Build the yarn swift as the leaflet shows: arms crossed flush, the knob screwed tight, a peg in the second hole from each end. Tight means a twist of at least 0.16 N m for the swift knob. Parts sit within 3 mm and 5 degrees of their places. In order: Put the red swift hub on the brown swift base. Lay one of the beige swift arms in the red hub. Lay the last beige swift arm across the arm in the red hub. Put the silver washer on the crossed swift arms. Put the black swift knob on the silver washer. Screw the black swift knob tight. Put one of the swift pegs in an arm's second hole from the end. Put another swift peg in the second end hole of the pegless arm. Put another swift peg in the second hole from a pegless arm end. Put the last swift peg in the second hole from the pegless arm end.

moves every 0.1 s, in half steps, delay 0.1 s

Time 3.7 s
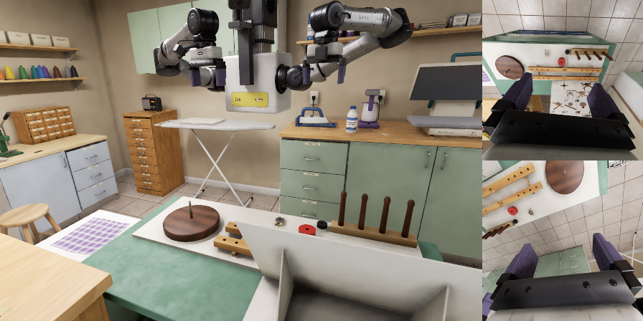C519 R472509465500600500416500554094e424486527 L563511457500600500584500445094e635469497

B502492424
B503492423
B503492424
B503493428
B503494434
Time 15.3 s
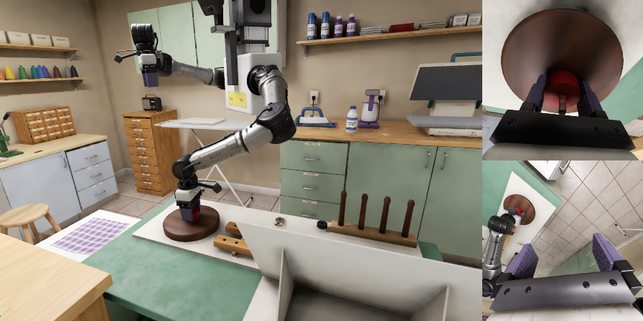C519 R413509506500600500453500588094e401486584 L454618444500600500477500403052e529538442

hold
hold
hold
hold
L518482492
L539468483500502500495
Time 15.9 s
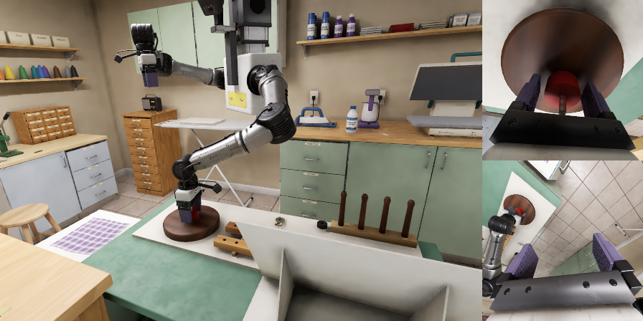C519 R413509506500600500453500588094e401486584 L454618444500600500477500403070e529538442

L569470469500504500500
L591482463501504498492
L604490459501504498500
L604492459500506500500
L604494459500506500495
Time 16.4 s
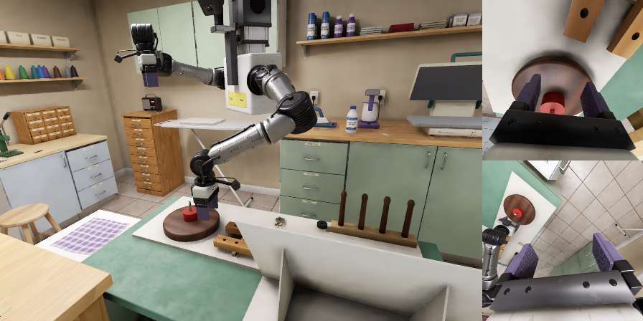C519 R413509506500600500453500588094e401486584 L473612436500600500474500403064e546529441

L603494458500504500496
L603494458500504500500
L604494459500504500500
L605496457500504500500
L605496457500504500500
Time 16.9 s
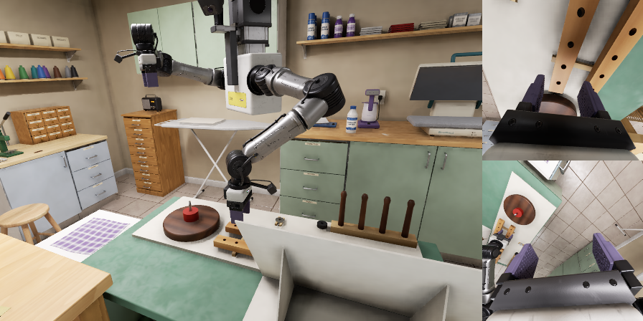C519 R413509506500600500453500588094e401486584 L501610425500600500470500405058e566517444

L603494458500504500500
L603494458500504500497
L603494458500506500500
L604494459e535474519
L603496458500504500500
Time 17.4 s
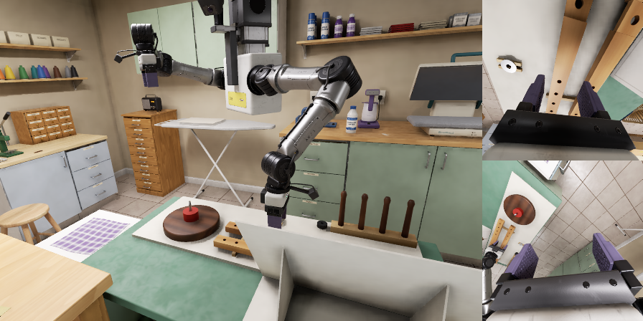C519 R413509506500600500453500588094e401486584 L529609414500600500465500406055e577507449

L597498460500504500500
L576508469499504497500
L550516479
L523514492500502500500
L508504498
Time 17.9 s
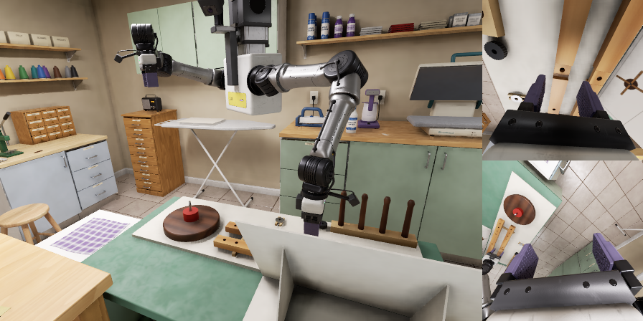C519 R413509506500600500453500588094e401486584 L552610405500600500462500407055e582504452

hold
hold
L496518503500500500497
L494536503
L493550505
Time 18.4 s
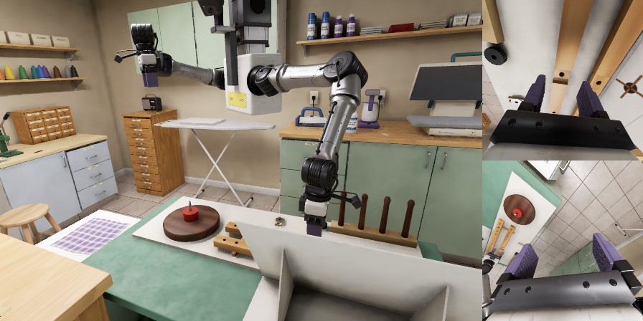C519 R413509506500600500453500588094e401486584 L553612405500600500462500408055e581505452

L496550503
L497540501
L500528500500500500494
L501514498
hold
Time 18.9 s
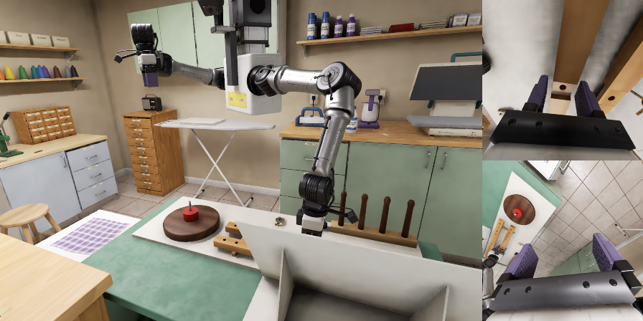C519 R413509506500600500453500588094e401486584 L551623405500600500462500408046e576512448

L500500500
hold
L500500500500500500472
hold
hold
hold
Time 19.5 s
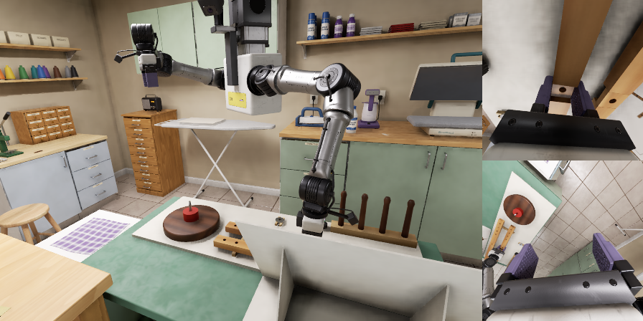C519 R413509506500600500453500588094e401486584 L551624405500600500462500408034e575512448

L500496500
L500472500
L497444501
L486418504
L472404510
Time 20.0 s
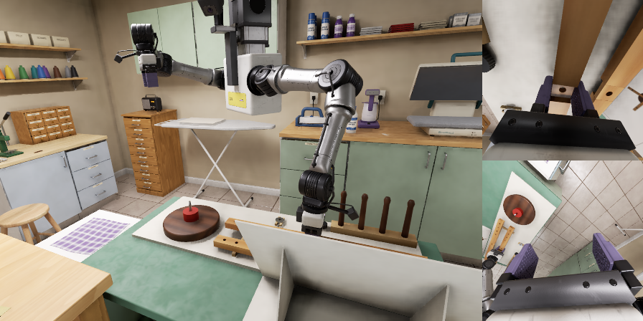C519 R413509506500600500453500588094e401486584 L551618405500600500462500408034e578508450

L451410519
L431426526
L413450534
L404470539
L398488540
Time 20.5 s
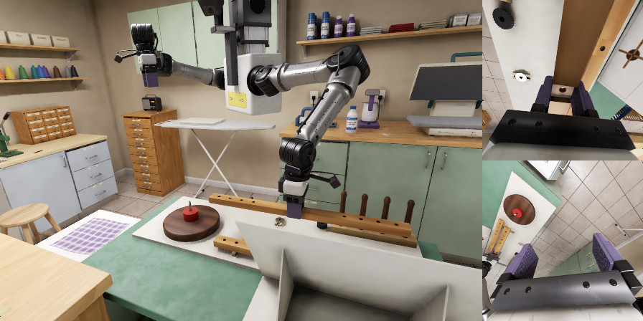C519 R413509506500600500453500588094e401486584 L537597411500600499462500407034e584500454

L398496540
L398500540
L398500540
L396500541
L396500541
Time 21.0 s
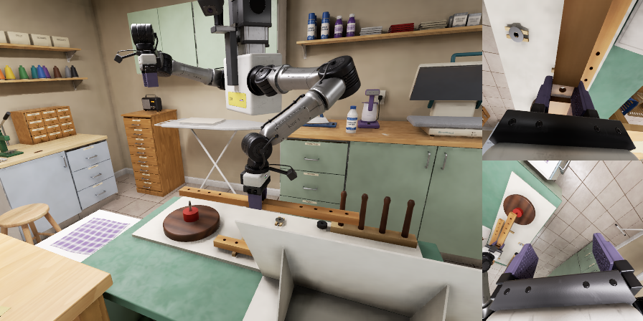C519 R413509506500600500453500588094e401486584 L510596422500600500462500407034e575508448

L398500540e440544476
L398500540e430540478
L398498540
L400500541
L400500541
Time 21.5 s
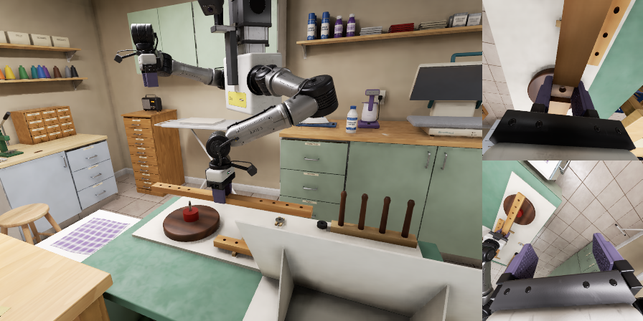C519 R413509506500600500453500588094e401486584 L482596433500600500462500407034e557520442

L399500538
L405504537
L418510533
L447518521
L476520510
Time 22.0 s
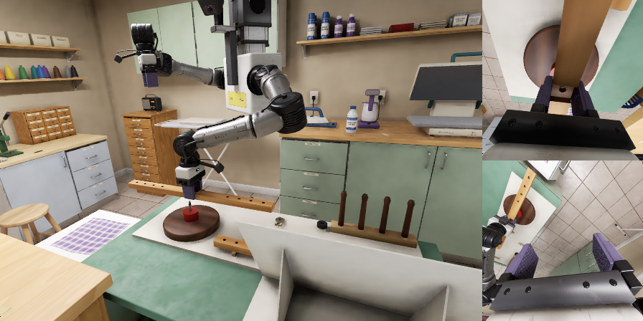C519 R413509506500600500453500588094e401486584 L457598443500600500462500407034e536531440

L496514503
hold
hold
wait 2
L501500498
L501504498
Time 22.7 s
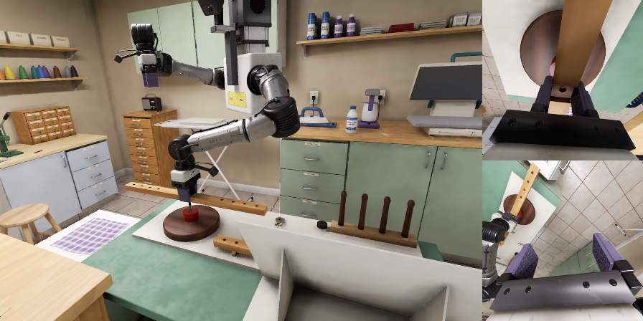C519 R413509506500600500453500588094e401486584 L454601444500600500462500408034e532533441

L501506498
L500508500
L500508500
L500508500
L500508500
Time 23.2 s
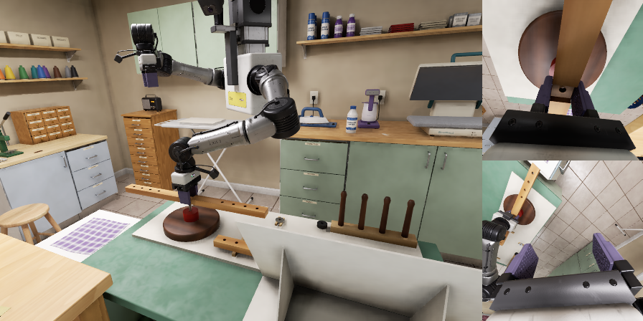C519 R413509506500600500453500588094e401486584 L454603444500600500462500408034e532534441

L500510500
L500510500
L498508499
L498508499
L500508500
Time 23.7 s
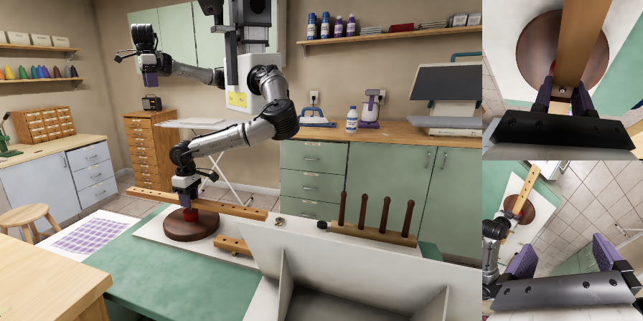C519 R413509506500600500453500588094e401486584 L454606444500600500462500408034e532535441

L500498500
hold
hold
L501498498
hold
hold
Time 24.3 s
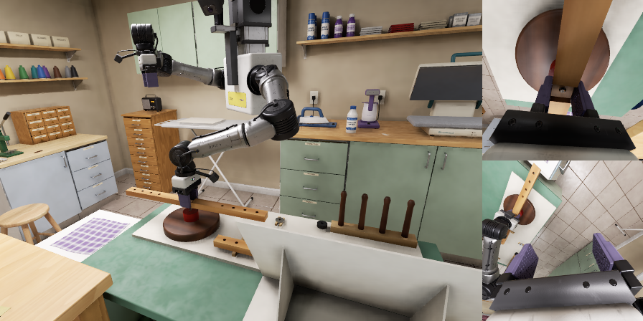C519 R413509506500600500453500588094e401486584 L454606444500600500462500408034e532535441

hold
L501500498
L502502496
L504502497
L504502500
L503502504
L500502504
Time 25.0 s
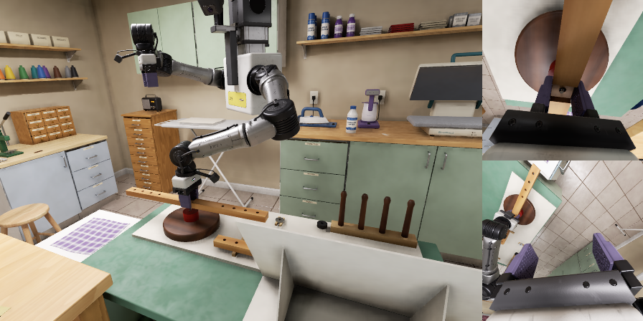C519 R413509506500600500453500588094e401486584 L454606443499600500462500408034e532535441

L497502505
L495502504
L495502502
L497500496
L498496495
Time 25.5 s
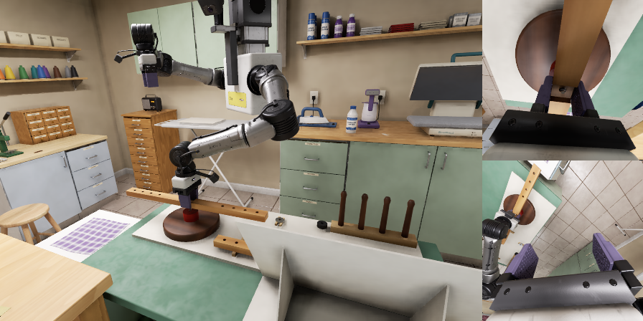C519 R413509506500600500453500588094e401486584 L454607444500600500462500408034e531535441

L500496496
L502498496
L501500498
hold
L500498500
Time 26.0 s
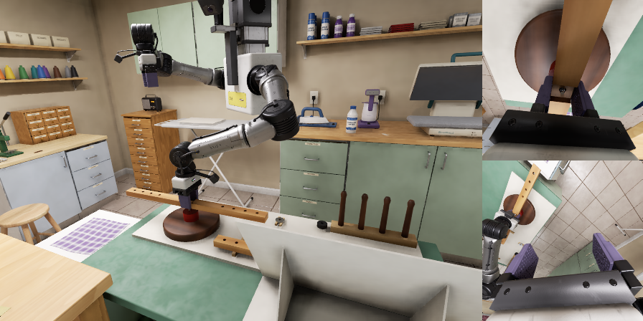C519 R413509506500600500453500588094e401486584 L454607444500600500462500408034e532535441

hold
hold
L500512500
L500524500
L500526500
L498520499498500499516
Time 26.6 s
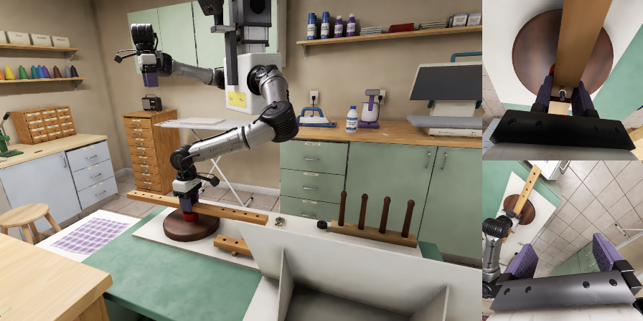C519 R413509506500600500453500588094e401486584 L454610444500600500462500408034e531537442

hold
L500502500500500500500
hold
hold
hold
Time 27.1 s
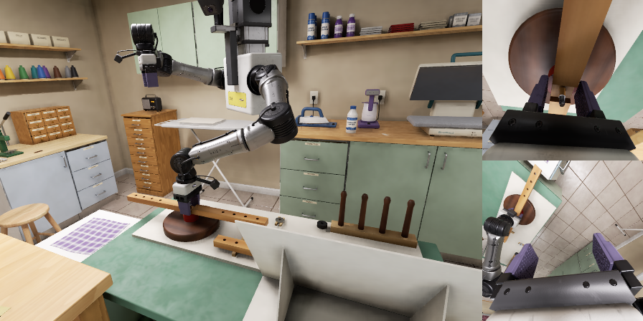C519 R413509506500600500453500588094e401486584 L454612443500600500462500408050e531538442

hold
hold
L510478494
L525456484
L552454463500500500503
L576468448
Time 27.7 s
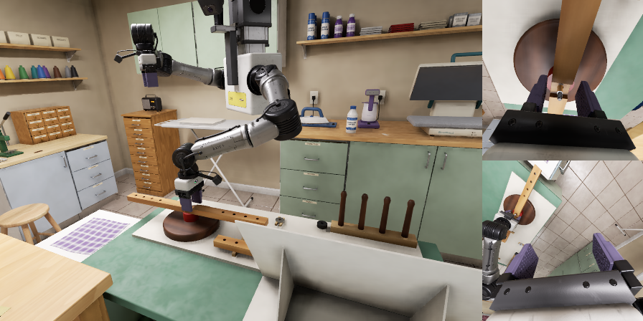C519 R413509506500600500453500588094e401486584 L457606441500600500462500408050e534535441

L592484441
L593492439500500500505
L593498439
L593498439
L593498439
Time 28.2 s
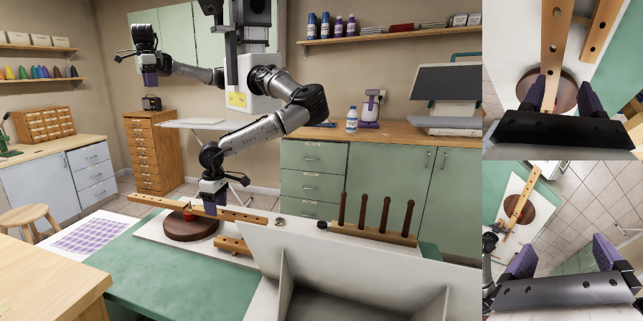C519 R413509506500600500453500588094e401486584 L482603425500600500462500408055e553525441

L594498437
L592498436
L593498439
L593498439
L593498439
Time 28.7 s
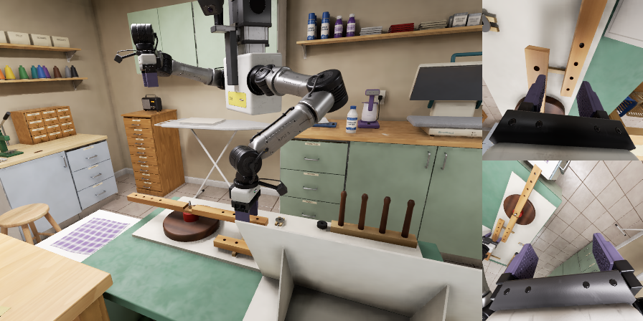C519 R413509506500600500453500588094e401486584 L507603409500600500462500408055e567516444

L591500438
L590504440
L585516444
L575530450
L550542468
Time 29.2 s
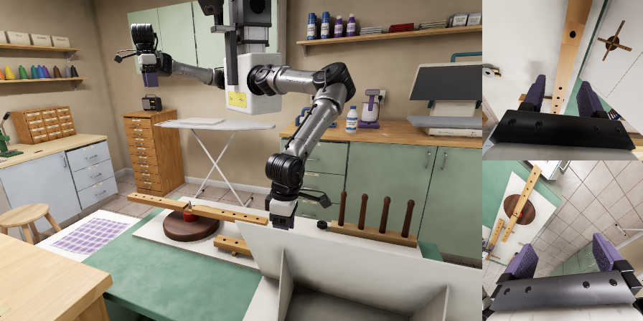C519 R413509506500600500453500588094e401486584 L531605393500600500462500408055e572512446

L524544486
L506530497
hold
hold
hold
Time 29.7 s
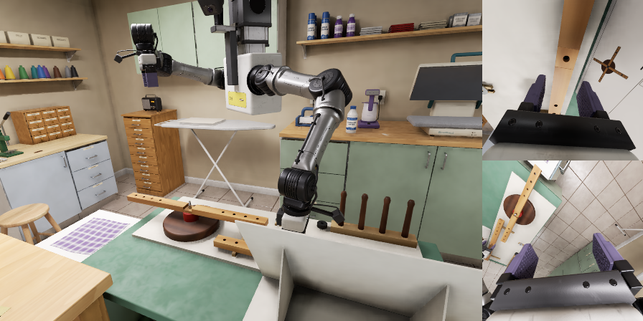C519 R413509506500600500453500588094e401486584 L536612390500600500462500408055e569516446

L495518502500500500497
L492536502
L493550505
L498550504500500500491
L499542502
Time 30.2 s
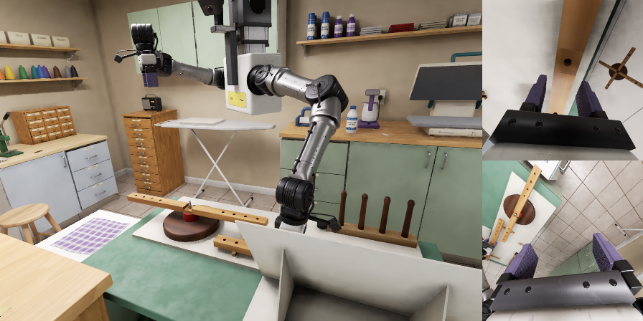C519 R413509506500600500453500588094e401486584 L534620391500600500462500408048e566520445

L500528500
L500514500
hold
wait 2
L500500500500500500472
hold
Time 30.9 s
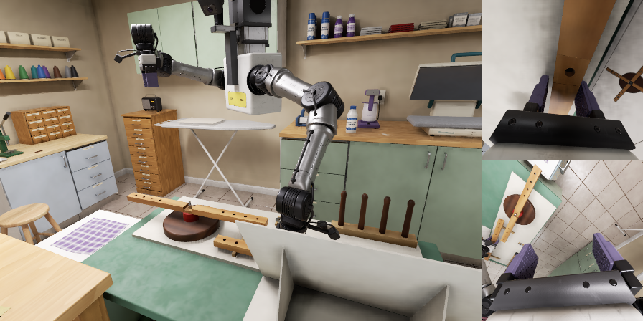C519 R413509506500600500453500588094e401486584 L534625391500600500462500408046e564525444

L500500500
hold
hold
hold
L498494499500498500500
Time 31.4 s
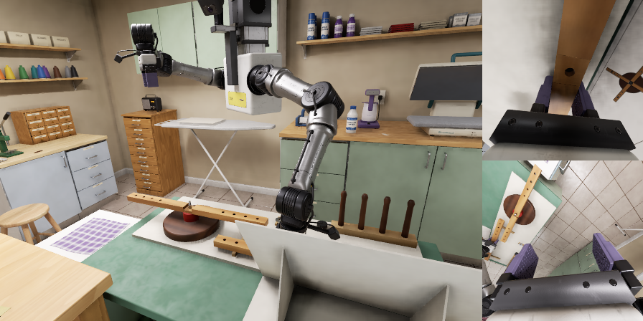C519 R413509506500600500453500588094e401486584 L534625391500600500462500408034e564525444

L496472500
L486446501500494500500
L463434505500482500500
L438436514500470500500
L421450519500464500500
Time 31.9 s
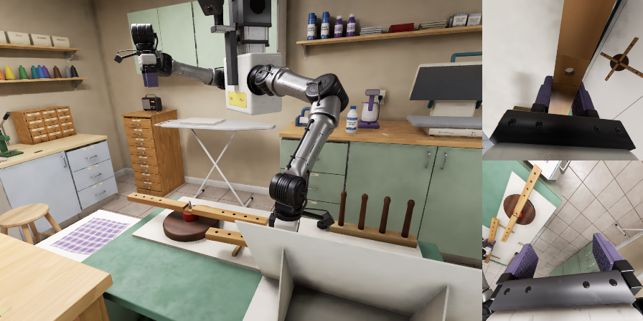C519 R413509506500600500453500588094e401486584 L529614392500600500471500404034e567519445

L420466518500464500500
L420480518502464501500
L420484518500464500500e467512489
L419486519500464500500e463510489
L420486522500464500500
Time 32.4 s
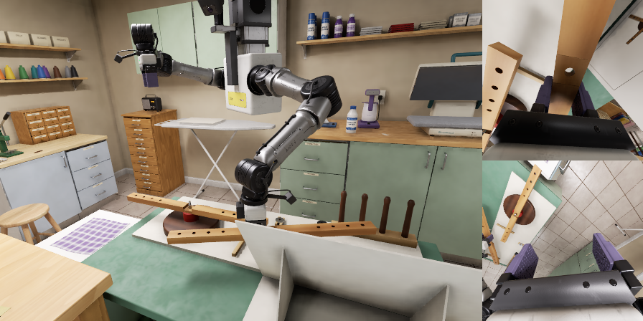C519 R413509506500600500453500588094e401486584 L507607397501600500506500400034e562520443

L424488527500464500500
L425488529500464500500
L427488533500464500500
L430488537500464500500
L432488540500464500500
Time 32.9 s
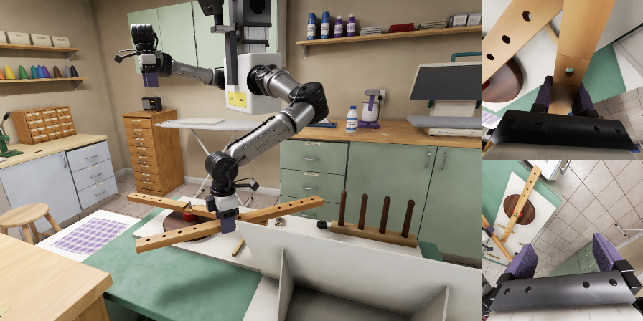C519 R413509506500600500453500588094e401486584 L487604404500600500540500409034e552524441

L433488543500464500500
L434488546500464500500
L434486550502464501500
L437486552502464501500
L438488555500464500500
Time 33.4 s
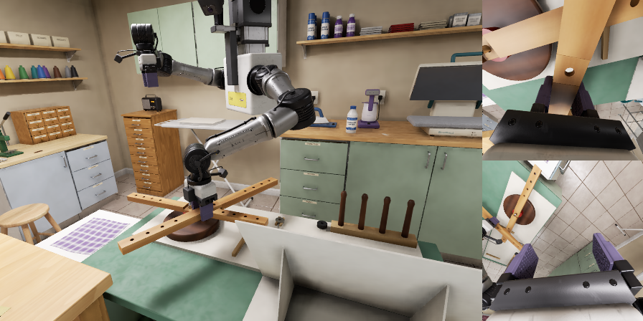C519 R413509506500600500453500588094e401486584 L469601417500600500570500428034e543527440

L438490555500464500500
L438492555501464498500e454508500
L442504552501466498500
L449516547502470501500
L469526531502480501500
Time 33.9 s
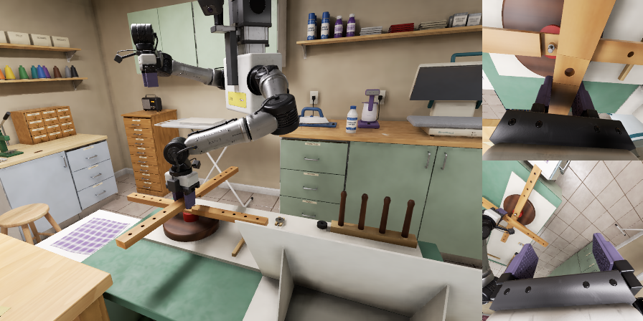C519 R413509506500600500453500588094e401486584 L453600431500600500590500456034e532531440

L487526511
L497516501
hold
hold
L501498498501498498500
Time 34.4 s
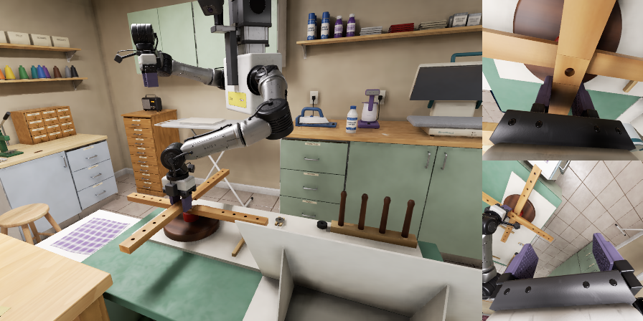C519 R413509506500600500453500588094e401486584 L450605434500600500592500461034e527534441

hold
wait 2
L500500500
L500502500
L500506500500498500500
L500510500
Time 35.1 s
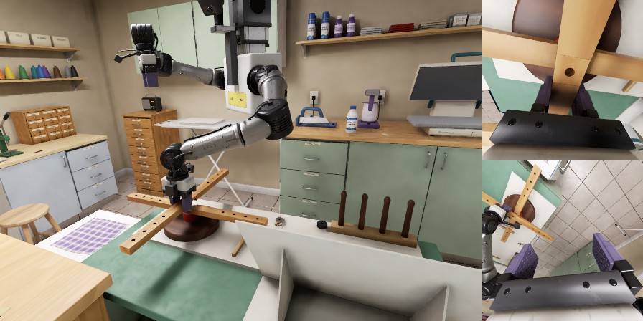C519 R413509506500600500453500588094e401486584 L450605434501600500592500462034e527534441

L500510500
L500510500
L500508500
L500510500
L500510500
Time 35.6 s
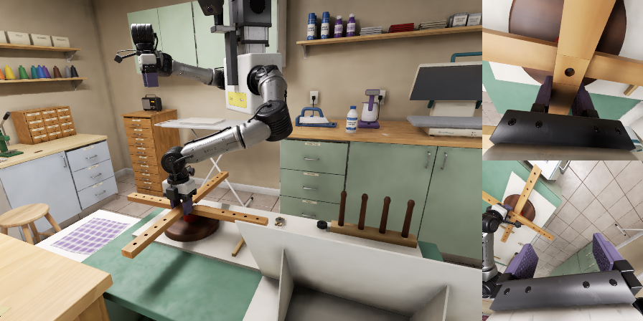C519 R413509506500600500453500588094e401486584 L450608434500600500593500463034e527536442

L500510500
L500510500
L500510500
L500498500
hold
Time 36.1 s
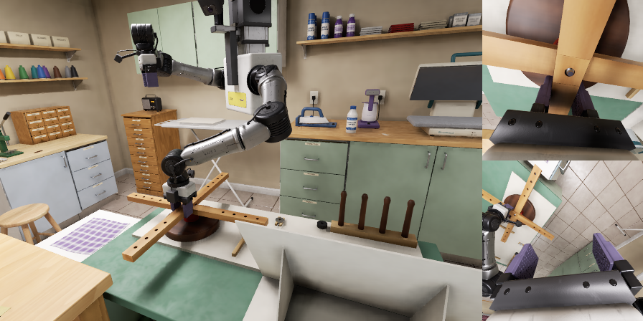C519 R413509506500600500453500588094e401486584 L450610434501600501593500463034e526537442

hold
hold
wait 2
L498498499
L496500498
L497500496
